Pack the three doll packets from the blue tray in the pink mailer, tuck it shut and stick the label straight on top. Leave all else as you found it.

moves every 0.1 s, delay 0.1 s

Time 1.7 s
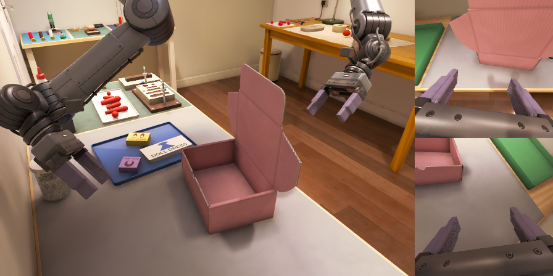C531 R446596363568568474509457410094e468526422 L577587423436559451458527587094e608491514

hold
B500503497
B502510491
B504519482
B506529472
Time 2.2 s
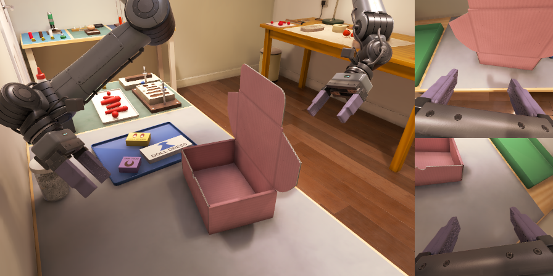C531 R445596364568569474508457410094e469526423 L577587422435559451459527587094e609491513

B507537463
B509545456
B511552450
B512557445
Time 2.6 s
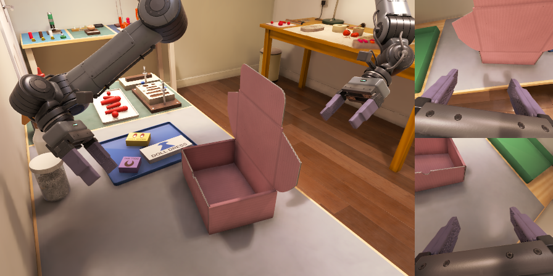C531 R446596373564568465496457410094e475526428 L584587414430559460470527592094e625491503

B513561441
B514564438
B515565437
B515565437
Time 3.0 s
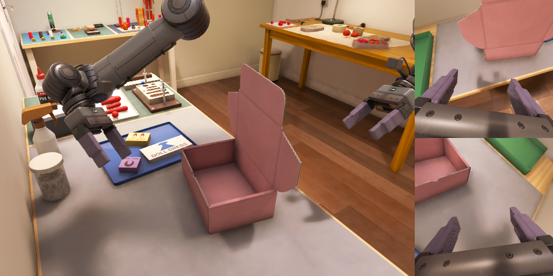C531 R449596387556568454479457412094e488526435 L592587402424559474488527596094e648491482

B515563438
B514560440
B512557444
B511552450
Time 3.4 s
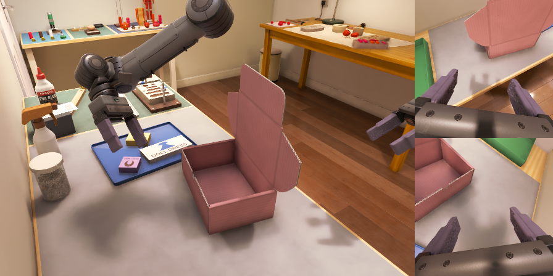C531 R454596400547568444463457417094e502526440 L598587387420559489506527596094e668491455

B509545457
B507537464
B505528472
B504519481
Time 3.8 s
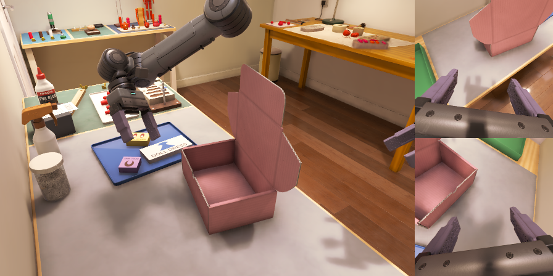C531 R460596408539568438453457423094e512526442 L600587378419559499519527595094e679491434

B502510490
hold
hold
hold
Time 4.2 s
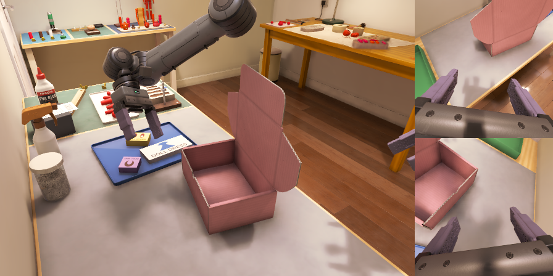C531 R460596410537568437451457424094e515526443 L600587376419559501521527594094e681491428

hold
hold
hold
R494498495498500504460
R485496488496500509460
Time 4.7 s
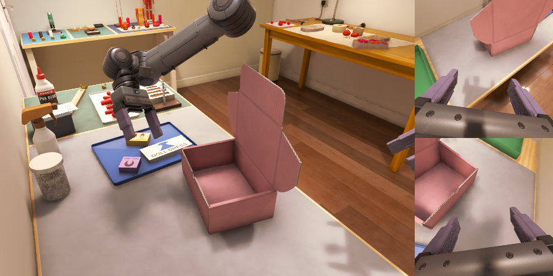C531 R460596410538568437451457424094e515526443 L600587376419559501521527594094e681491428

R472493479494499517460
R461490471493498525500
R462490470493497527500
R468491473494496526463
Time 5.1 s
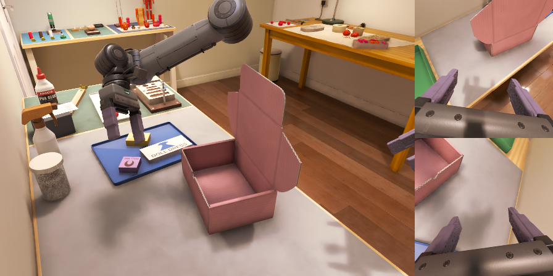C531 R448593401521571433465441427081e515533449 L600587375419559501521527594094e681491428

R473492475496495527500e497534547
R477493477498493528500e494528546
R486495482500490528500
R495499488503487527500
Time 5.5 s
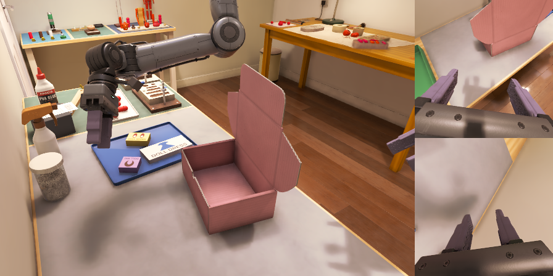C531 R436590390499571430499430429044e512548469 L600587376419559501521527594094e681491428

R505503494504483526500
R514505499505480525500
R523509505507477523500
R531513510508474521500
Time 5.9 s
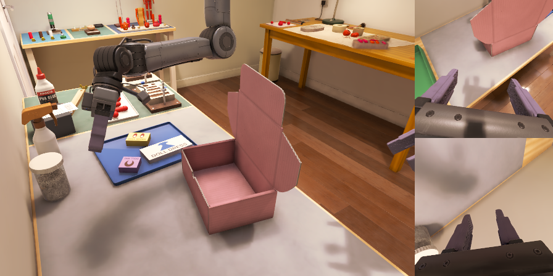C531 R438590387488572432544442431044e507555486 L600587376419559501521527594094e681491428

R539516514507471520500
R546519517507468519500
R552522521507464517500
R556523523507461516500
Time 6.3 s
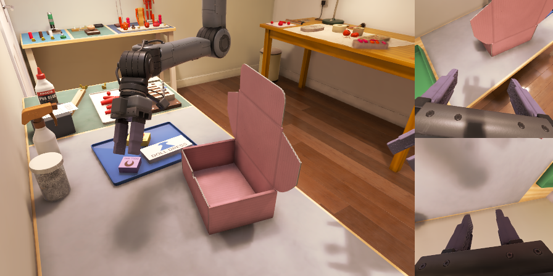C531 R455597393493577436584470455044e504558502 L600587376419559501521527594094e681491428

R558524525505460515500
R558526526504460513500
R547521522503468510500
R530513514501479506500
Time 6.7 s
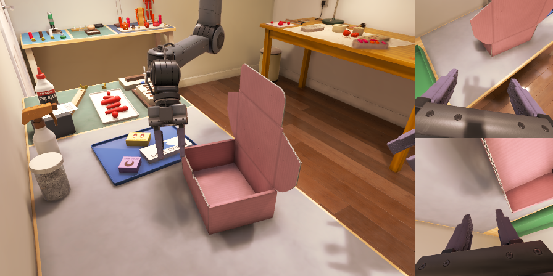C531 R480608404511582444599494511044e500557516 L600587376419559501521527594094e681491428

R515506507500488503500
R505502502
hold
hold
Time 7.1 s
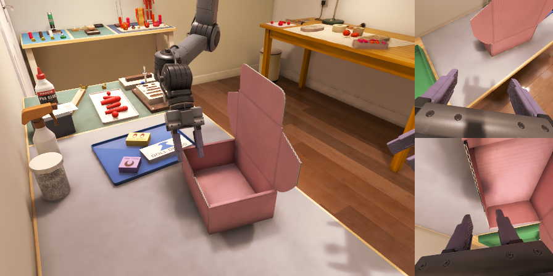C531 R489612408517584448595500532044e497557520 L600587376419559501521527594094e681491428

hold
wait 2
R499500499
hold
hold
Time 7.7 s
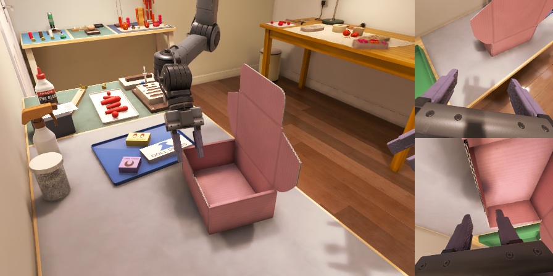C531 R489612408517584448595500532044e497557519 L600587376419559501521527594094e681491428

hold
R500504499
R501509498
R502516496
R502522495
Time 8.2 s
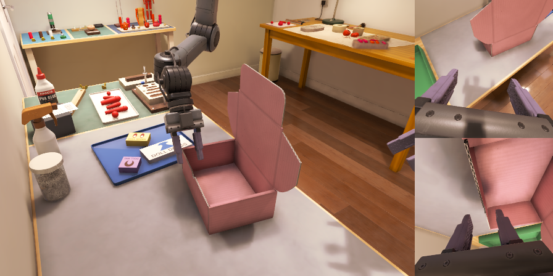C531 R489614407517584448595500532044e497557519 L600587376419559501521527594094e681491428

R502524494
R501523494500500500460
R501517496500500500460
R501510498500500500460
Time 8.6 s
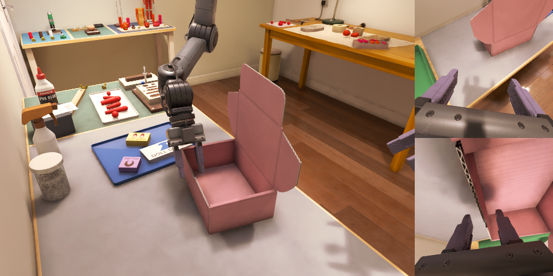C531 R490624405518584448595500532044e496557516 L600587376419559501521527594094e681491428

R501505499
R500502499500500500460
hold
hold
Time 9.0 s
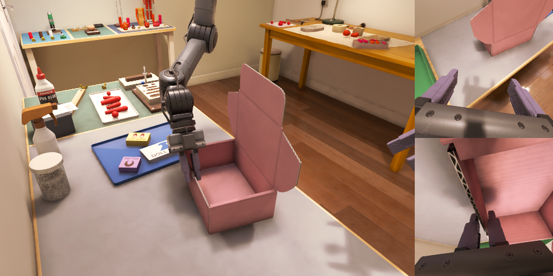C531 R490627404518584448595500532012e495557515 L600587376419559501521527594094e681491428

hold
hold
hold
R500500502500503500500
R499500505500506500500
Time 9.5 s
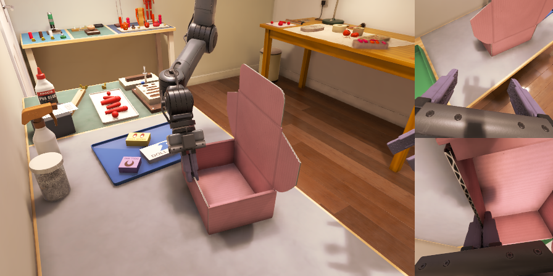C531 R490627404517584448595500531007e495557515 L600587376419559501521527594094e681491428

R499500508500511500500
R499500511500515500500
R500500514500519500500
R500500516500522500500
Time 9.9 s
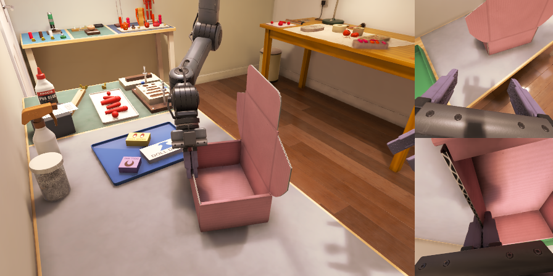C531 R489627408507584446599500513007e500557521 L600587376419559501521527594094e681491428

R501500517500523501500
R503500517500522501500
R504500516500522500500
R505500515500522500500
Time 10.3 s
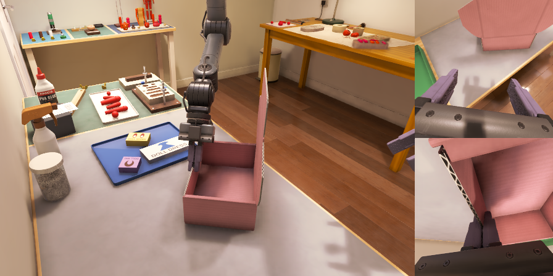C531 R490627416489584446598500479007e509555530 L600587376419559501521527594094e681491428

R505500514501521500500
R505500512501518500500
R504500508500512501500
R503500505500507501529
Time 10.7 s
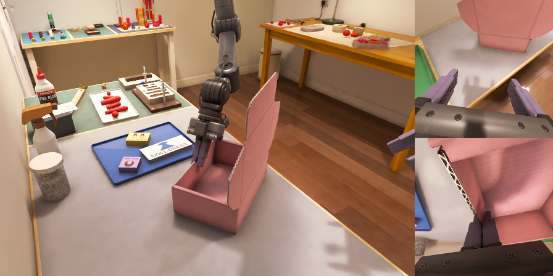C531 R492627421474584452588499452007e518554531 L600587376419559501521527594094e681491428

R501500503500504500500
hold
hold
hold
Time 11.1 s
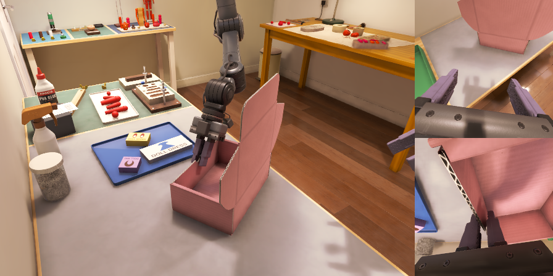C531 R493627422471584453585500447024e521553531 L600587376419559501521527594094e681491428

hold
hold
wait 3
R499492500
R499483502501498501500
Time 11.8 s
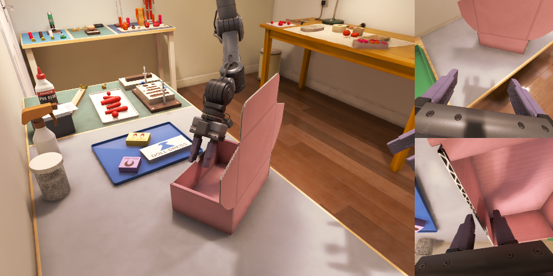C531 R493627422472584453585500447036e520553531 L600587376419559501521527594094e681491428

R497475506504493504500
R494470510507487507540
R491471516511477511540
R489477521514468515540
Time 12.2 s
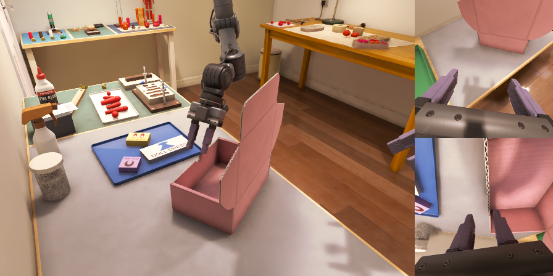C531 R491616425472585455590508457036e517553534 L600587376419559501521527594094e681491428

R487486526517462518540
R485493528519460519540
R484498528519459520540e442487512
R484502529519459520534
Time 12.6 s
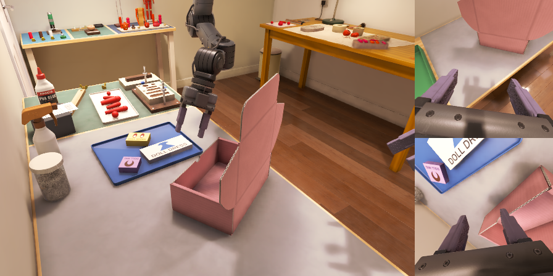C531 R485609437472588462589539524067e494550542 L600587376419559501521527594094e681491428

R484505530519459520500
R484507528519459520500
R484510527519459520500
R484512526519459519500
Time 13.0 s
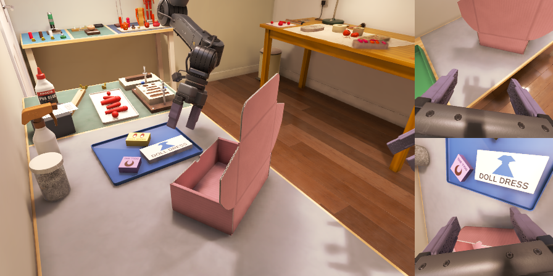C531 R478611450466588468540544580094e467541543 L600587376419559501521527594094e681491428

R485514525519460519500
R486516524518460519500e471483482
R488517521517463518500
R490516519515467516500
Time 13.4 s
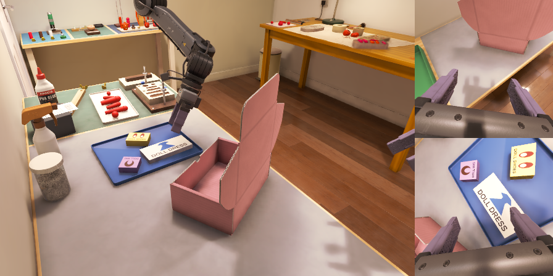C531 R471618461459586469473521594094e449531536 L600587375419559501521527594094e681491428

R492511513511476512500
R495507507507485507500
R499503503504493503500
R500501501
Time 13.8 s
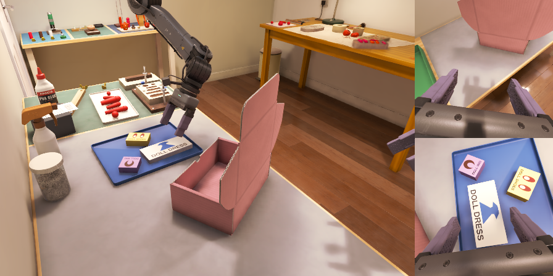C531 R468622466455584468442500582094e445529532 L600587376419559501521527594094e681491428

hold
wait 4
R501500500
hold
hold
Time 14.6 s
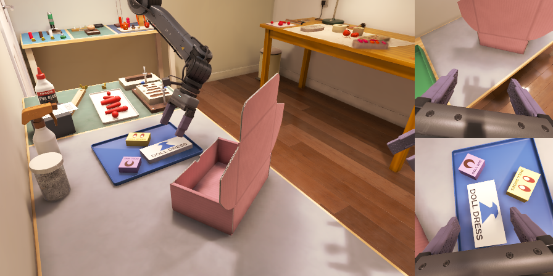C531 R468622466456584468442500582094e445529532 L600587376419559501521527594094e681491428

hold
R498505499
R496513498
R494522496
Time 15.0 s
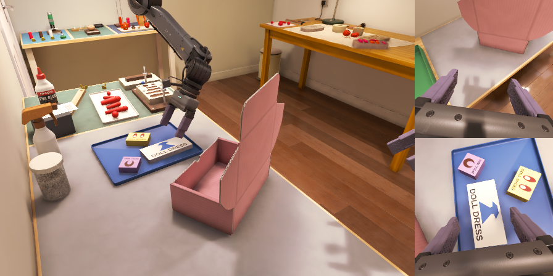C531 R468624466456584468442500582094e445529532 L600587376419559501521527594094e681491428

R492529494
R491528493
R491523494500500500478
R493515496
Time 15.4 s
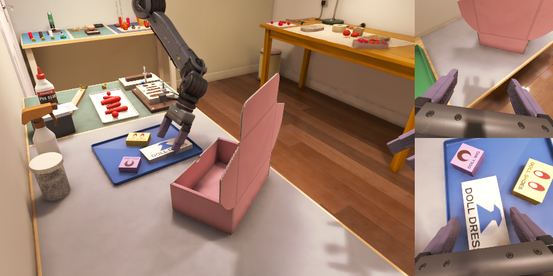C531 R464636463455584468442500582094e448532532 L600587376419559501521527594094e681491428

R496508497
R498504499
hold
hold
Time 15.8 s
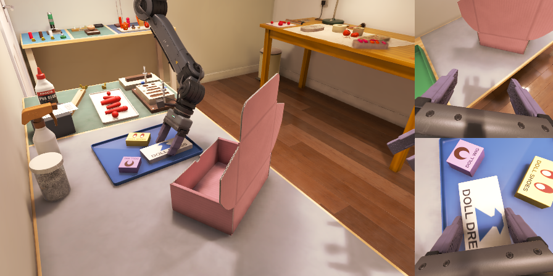C531 R462639462455584468442500582077e450534531 L600587376419559501521527594094e681491428

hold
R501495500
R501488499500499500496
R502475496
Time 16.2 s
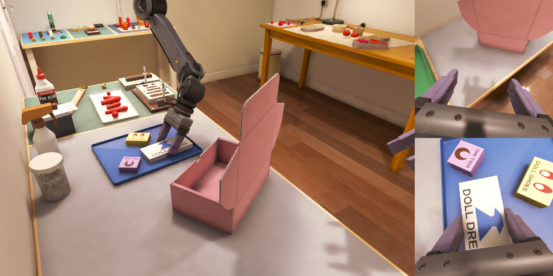C531 R463638462455584468442500582075e449534531 L600587376419559501521527594094e681491428

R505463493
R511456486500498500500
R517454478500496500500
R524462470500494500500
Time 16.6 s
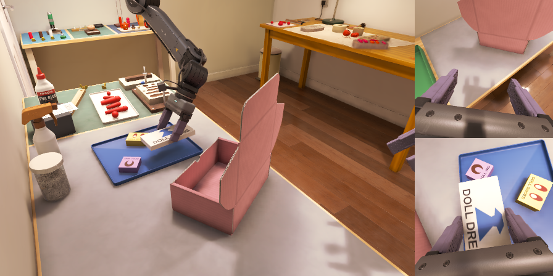C531 R466621458457584467440500580077e444528530 L600587376419559501521527594094e681491428

R531473462500491500500
R537484455500489500500e517524466
R539493452500489500500e522526465
R541498452500489500500e524524467
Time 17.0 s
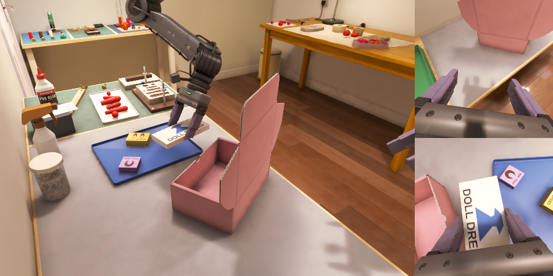C531 R481611440462584461429500571075e446534518 L600587376419559501521527594094e681491428

R541500451499488500500e526521472
R540504453500488500500e530521479
R538510456500489500500e534521484
R533521461500491499500
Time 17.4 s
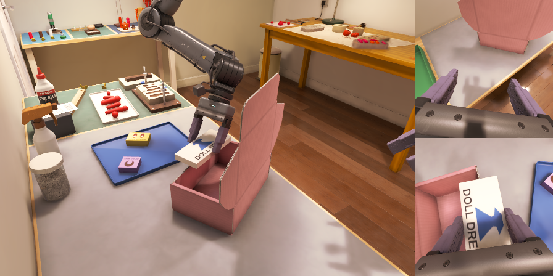C531 R499612419468584455418499557075e458544505 L600587376419559501521527594094e681491428

R527532468499493499500
R519542480499496500500
R511547489500498500500
R504541495
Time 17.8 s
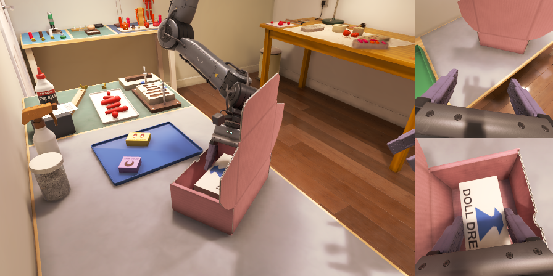C531 R510627407472583452413499550075e474552500 L600587376419559501521527594094e681491428

R500531500
R499519502
R499510501500500499514
hold
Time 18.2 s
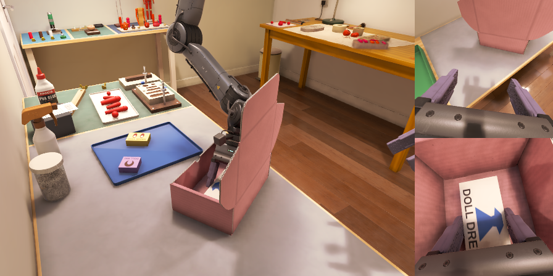C531 R510639406473584452413500549075e481554498 L600587376419559501521527594094e681491428

hold
hold
hold
hold
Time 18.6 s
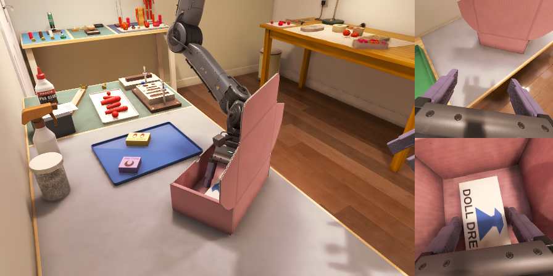C531 R510639406473584452413500549089e481554498 L600587376419559501521527594094e681491428

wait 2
R500492500e500500502
R500483500e495499504
R498469501e485496504
R495457503e477493504
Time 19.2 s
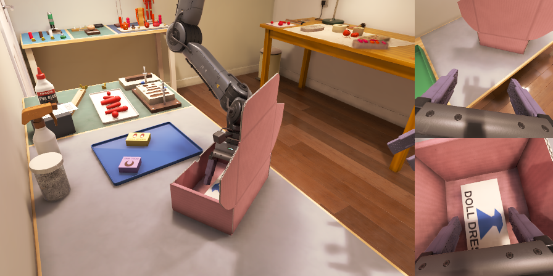C531 R510637406473584452413500549089e480554499 L600587376419559501521527594094e681491428

R487451507500498501500e469489509
R479452511500496501493
R468461517500494500500
R459470522499492500500
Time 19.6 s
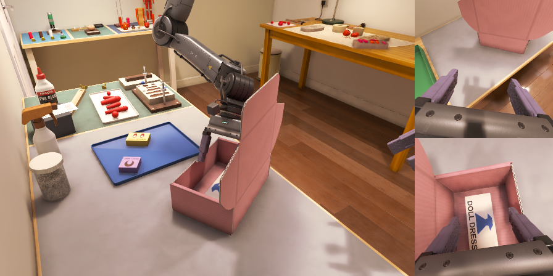C531 R505615409474584452411500546089e467549503 L600587375419559501521527594094e681491428

R452480526499491500500e475479559
R449489527499490500500e481476559
R448498528500490500500e479470549
R448503528500491500500e474464535
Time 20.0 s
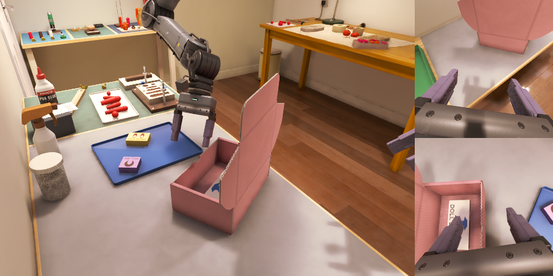C531 R485606420481583448406500534082e455540527 L600587376419559501521527594094e681491428

R449510528499491500500e471462525
R450517528499490500500e473463517
R451521527500490501500
R452523525500491501500
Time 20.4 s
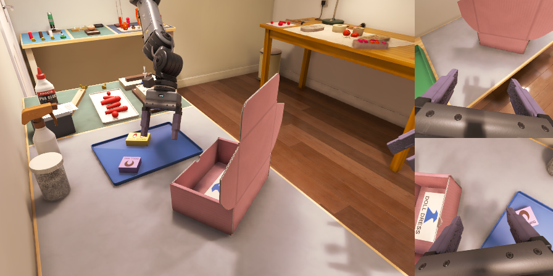C531 R462610432490583445402501520082e443523539 L600587376419559501521527594094e681491428

R456523523499492500500
R462521521499493500500
R473515516500495500500
R484510510500496500500
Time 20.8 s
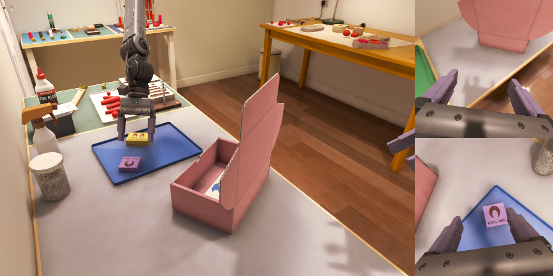C531 R442620443496582443400500507082e437514540 L600587376419559501521527594094e681491428

R492505504
hold
hold
hold
R501506498
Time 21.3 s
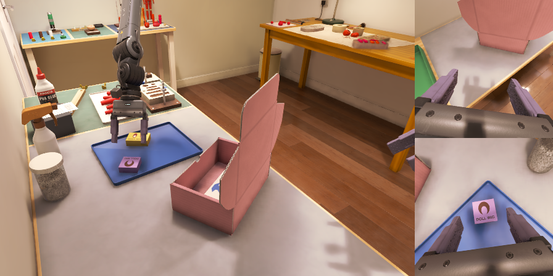C531 R438622445498582443400500503082e436513540 L600587376419559501521527594094e681491428

R500513495
R500522492
R499528488
R500528487
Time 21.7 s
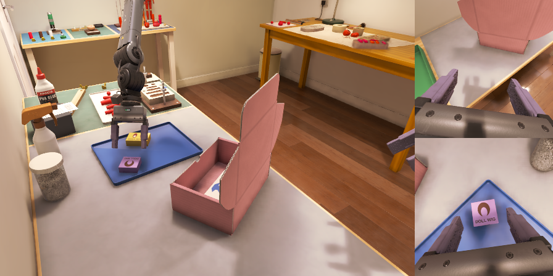C531 R438628443498582443400500503082e439518538 L600587376419559501521527594094e681491428

R500523488500500500471
R500515492
R500508495
R500504498
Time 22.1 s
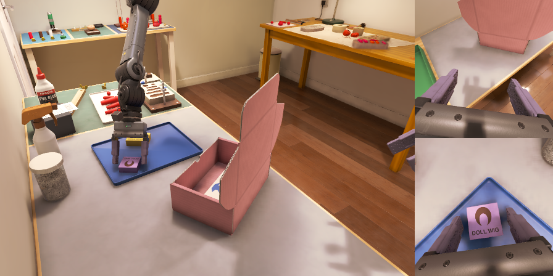C531 R438638438498582443400500503082e443528532 L600587376419559501521527594094e681491428

hold
hold
hold
hold
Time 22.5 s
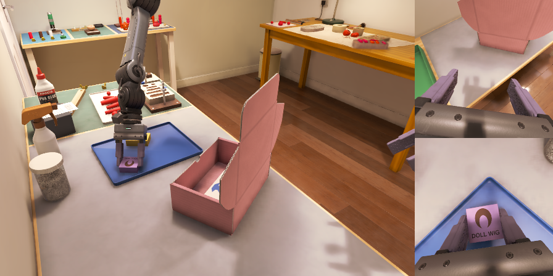C531 R438639437498582443400500503056e444529531 L600587376419559501521527594094e681491428

R500500500500500500496
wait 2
R500494499e500498503
R501487499e497494506
R504475498e491485509
R508463495500501500500e486478510
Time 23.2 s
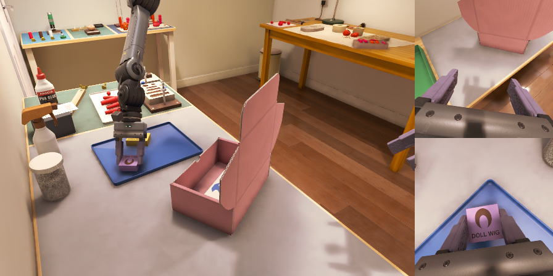C531 R438637437498582443400500503056e444527532 L600587375419559501521527594094e681491428

R515455490500503500500e486478509
R524454485500504500500e490484506
R534463479500507500500
R542474474500510500500
